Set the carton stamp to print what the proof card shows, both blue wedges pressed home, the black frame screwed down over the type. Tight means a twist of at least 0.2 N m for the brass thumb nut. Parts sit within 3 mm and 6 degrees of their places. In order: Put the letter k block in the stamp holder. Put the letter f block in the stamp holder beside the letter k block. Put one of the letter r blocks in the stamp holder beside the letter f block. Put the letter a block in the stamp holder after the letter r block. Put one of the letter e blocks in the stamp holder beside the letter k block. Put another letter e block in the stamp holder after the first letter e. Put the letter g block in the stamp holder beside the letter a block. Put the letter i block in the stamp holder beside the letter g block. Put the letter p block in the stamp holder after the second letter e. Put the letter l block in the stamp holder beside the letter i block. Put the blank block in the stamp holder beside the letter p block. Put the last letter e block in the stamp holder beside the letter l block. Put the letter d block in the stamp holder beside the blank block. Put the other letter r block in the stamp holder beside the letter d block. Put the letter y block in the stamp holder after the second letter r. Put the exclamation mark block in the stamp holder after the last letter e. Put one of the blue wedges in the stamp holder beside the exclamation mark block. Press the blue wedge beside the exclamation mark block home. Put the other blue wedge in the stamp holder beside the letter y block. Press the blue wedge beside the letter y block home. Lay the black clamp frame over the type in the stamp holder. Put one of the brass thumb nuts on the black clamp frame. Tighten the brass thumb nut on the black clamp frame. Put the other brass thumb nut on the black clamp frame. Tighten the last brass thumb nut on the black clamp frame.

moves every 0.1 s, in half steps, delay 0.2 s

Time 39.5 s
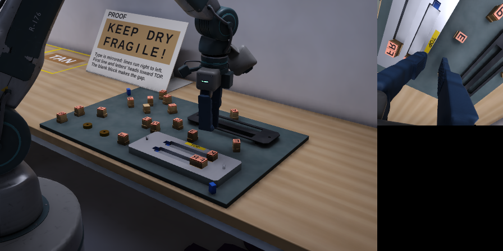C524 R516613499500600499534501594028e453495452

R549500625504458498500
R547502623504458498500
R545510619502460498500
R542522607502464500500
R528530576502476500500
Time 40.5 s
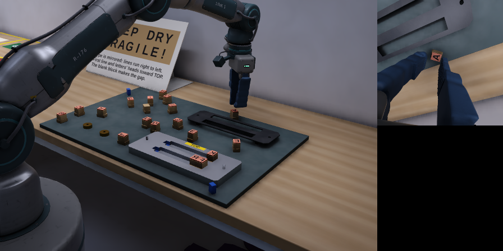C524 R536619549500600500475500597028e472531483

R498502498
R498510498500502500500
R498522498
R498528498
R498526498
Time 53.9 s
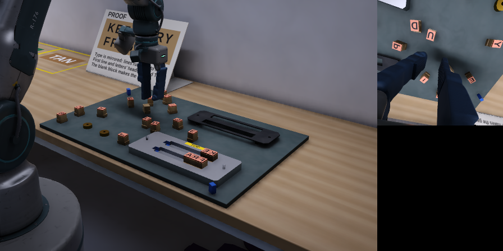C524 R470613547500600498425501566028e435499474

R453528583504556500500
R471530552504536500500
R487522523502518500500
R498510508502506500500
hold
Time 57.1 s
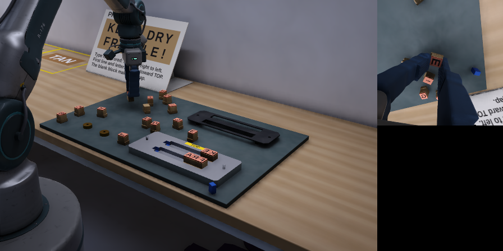C524 R457619571500600500470500595020e432511489

R559494387500426502500
R561496383498424500500
R559498383498424500500
R559498383498424500500
R559498385498422500500
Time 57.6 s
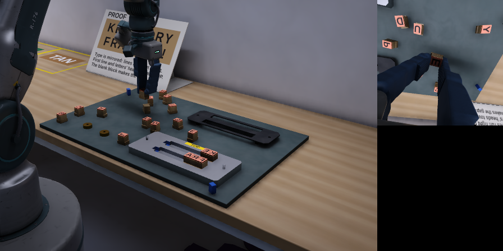C524 R470611547500600501423499564020e435498471

R559498385498422500500
R559498385498424500500
R559498385498424498500
R559498385498422498500
R559498385498424498500
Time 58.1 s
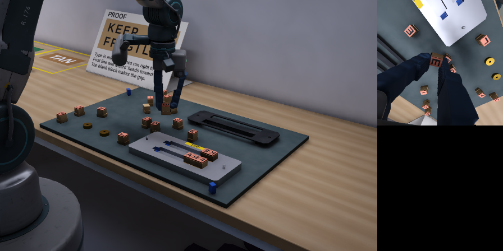C524 R485611516499600501400499498020e438490455

R559498387498426500500
R554502393498428500500
R543516416498442498500
R529530444498462498500
R514538473498482498500
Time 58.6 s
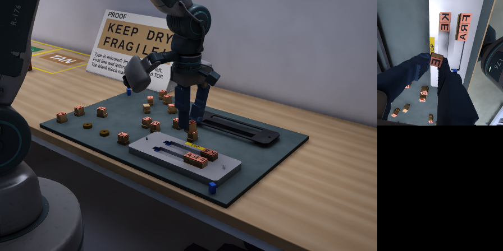C524 R500611486499600501425500434020e440487442

R505536490498494498500
R498520498
R498504500
R498498500
hold
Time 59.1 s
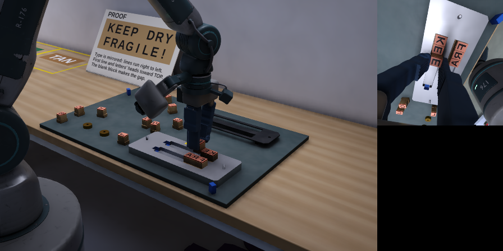C524 R504619479500600500438500421020e446489442

hold
hold
R496498500
hold
R496498502
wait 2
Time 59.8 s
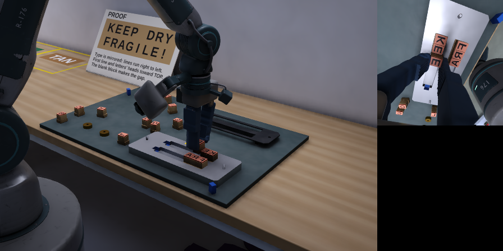C524 R504619479500600500438500421020e446489442

hold
R500504498
R502510496
R502514496
R500514496
R498512496
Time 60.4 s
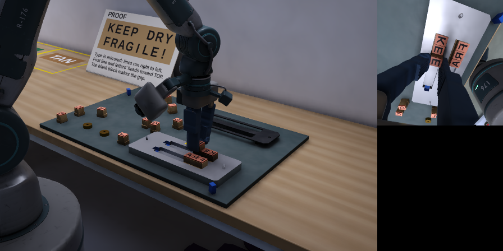C524 R504621479500600500438500421020e447490443

R496510496
R496506494
hold
hold
R496500496500500502510
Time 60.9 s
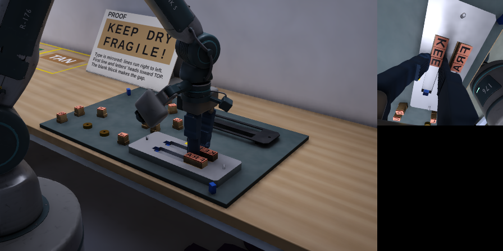C524 R505624479501600500439501421020e448491443

R496500496500500502508
hold
hold
hold
hold
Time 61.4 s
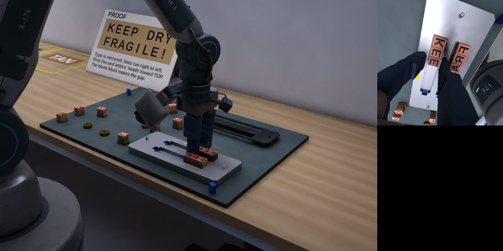C524 R504624478500600501439500421028e449491443

R496492498
R496478500
R496462506
R490448537
R482446571498502500500
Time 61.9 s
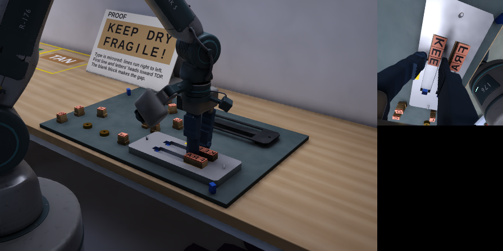C524 R504623478500600500439500421028e448490443

R474464603
R471486621500502500500
R469498628502502500500
R468500630502502500500
R469500628502502500500
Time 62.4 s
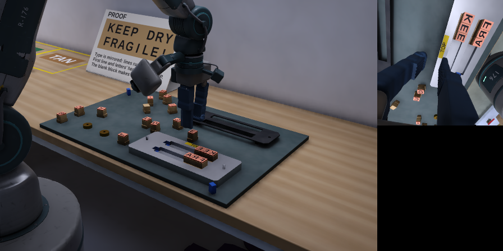C524 R500613499500600499437499422028e443490449

R469500628502502500500
R469500628
R469500628502502500500
R471500629
R471500629504502500500
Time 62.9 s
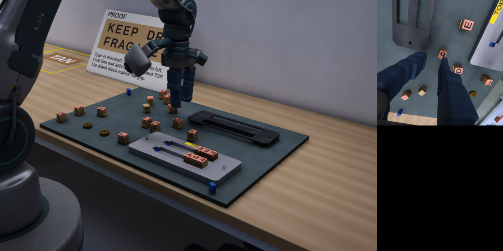C524 R492613533500600499436499423028e444499468

R471510623504502500500
R474522609
R482530575502502500500
R492530542
R497518516
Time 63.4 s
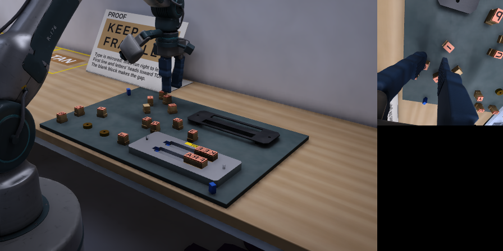C524 R485615566500600499434499425028e444515488

hold
hold
hold
hold
hold
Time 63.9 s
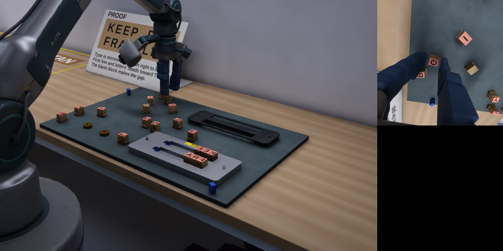C524 R483619572500600500434500425028e445520492

R502496496
R502496494
hold
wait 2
R502510498
R502522498500498502500
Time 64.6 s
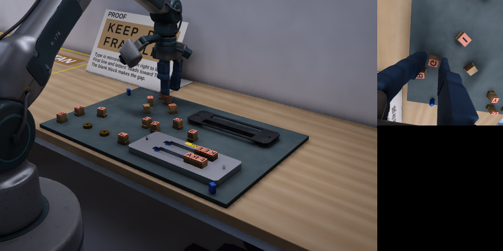C524 R484619572500600500434500425028e445520492

R500528496
R500526498
R500516498
hold
hold
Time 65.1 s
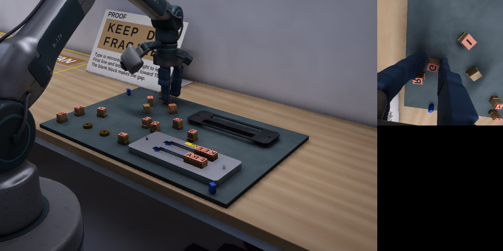C524 R484625572499600499434499424028e446522494

R500496498502500498472
hold
R500498498500500500500
hold
hold
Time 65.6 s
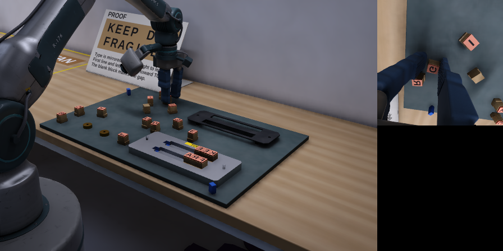C524 R484626572500600500435500424024e446522494

hold
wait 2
R500482498
R500462494500502500500
R501432482500514500500
R504416464500530500500
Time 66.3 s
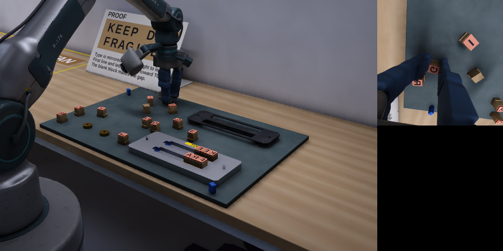C524 R484625572500600500434500424020e446522494

R510436430500562500500
R516472399500592500500
R519492385500606500500
R517494383498606500500
R517496383498606500500
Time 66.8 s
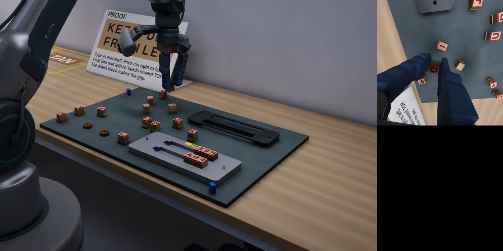C524 R486611559500600501408500460020e444508481

R517498383498608500500
R517498383498608500500
R517496385498608500500
R517496385498608500500
R515498385498608500500
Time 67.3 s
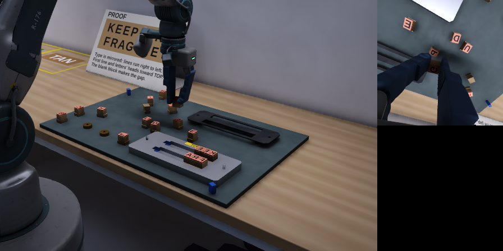C524 R491611528500600501417500556020e442495463

R515498385498606500500
R517496385496606498500
R517498387496606498500
R514502395496600500500
R513516417498578500500
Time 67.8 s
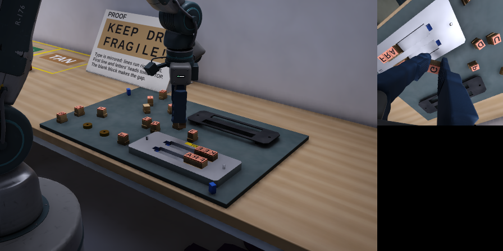C524 R495611497500600501503499600020e439488446

R509530442498554500500
R504538470496528498500
R501534490
R498520500
hold
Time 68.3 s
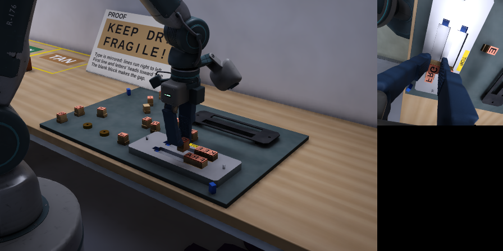C524 R498616478500600500562500579020e440487439

hold
hold
hold
R498498500
R496498502
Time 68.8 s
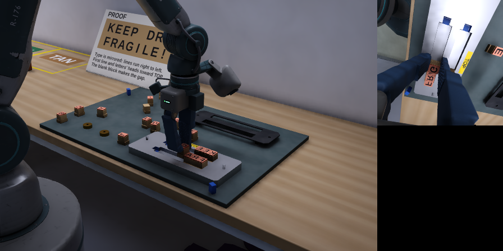C524 R498619478500600499562500579020e442487441

hold
hold
hold
R498504498
R500510498502500500500
R500514498
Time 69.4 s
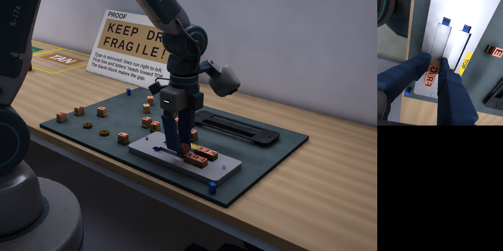C524 R497619478500600499561500579020e442487441

R500514498
R498514496
R500512496
hold
hold
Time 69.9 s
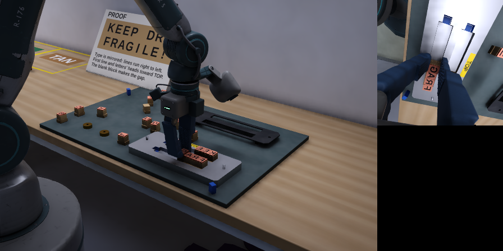C524 R498623478500600500561500579020e444489442

R500500498500500500510
R500500498500500500508
hold
hold
hold
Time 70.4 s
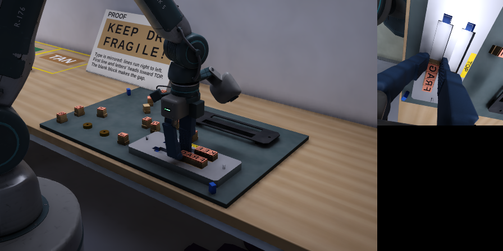C524 R498624478500600500562500579031e444489442

R498496502
R498492504
R498478504
R498462508
R494448536500506500500
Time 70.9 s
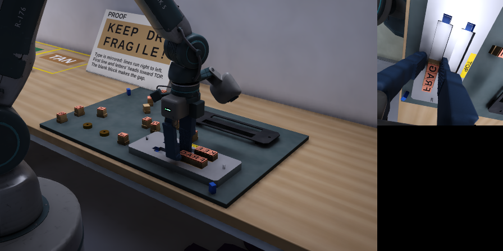C524 R498623478500600500562500579028e445489442

R492446570500512500500
R490464604498518500500
R487488621500522500500
R486500631500522500500
R486500631502522500500
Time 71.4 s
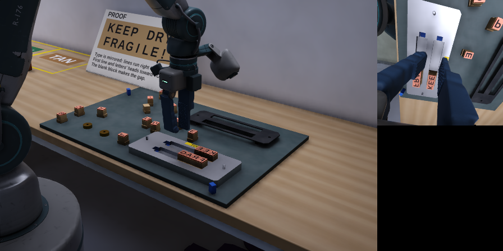C524 R497613495500600499569500572028e440488445

R484498631502524500500
R484498629502524500500
R486500629502522500500
R488502630502522500500
R487512623502522500500
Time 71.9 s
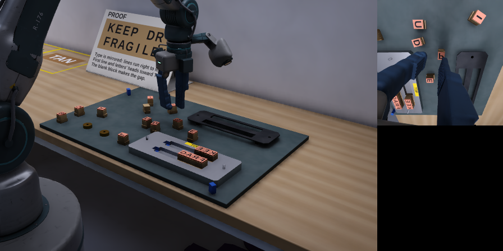C524 R493613530500600499583500556028e444497464

R488522609502518500500
R492530576502512500500
R496528542502506500500
R499516514
hold
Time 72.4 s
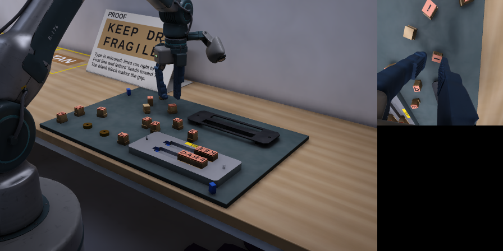C524 R491618558500600499591501542028e447512483

R500498498
hold
R500500498
R500510498
R500522498502502500500
R500530498
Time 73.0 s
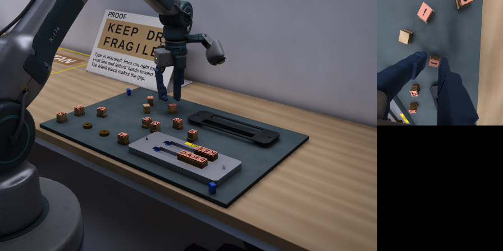C524 R491619559500600500591500542028e448514485

R500526498
R500514498
R498504496
R498498496
hold
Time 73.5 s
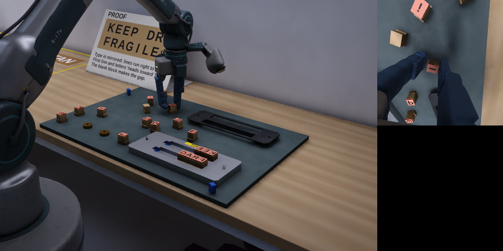C524 R491626559500600500591500541028e449516486

R500498498500500500472
R500498498
hold
hold
hold
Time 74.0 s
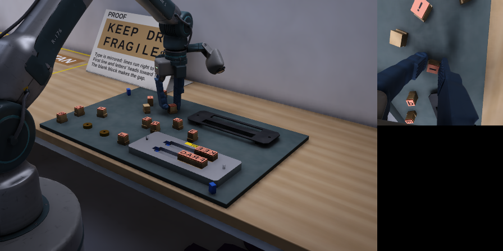C524 R491626559500600500591500541022e449516486

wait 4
R500496496
hold
hold
hold
R498482498
R498460496
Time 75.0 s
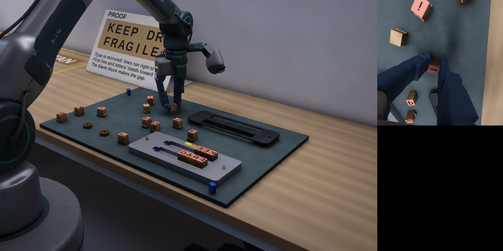C524 R491626559500600500591500541021e449516486

R499430482500496500500
R502416462500492500500
R505436422500486500500
R504472388500482500500
R506494370500478500500
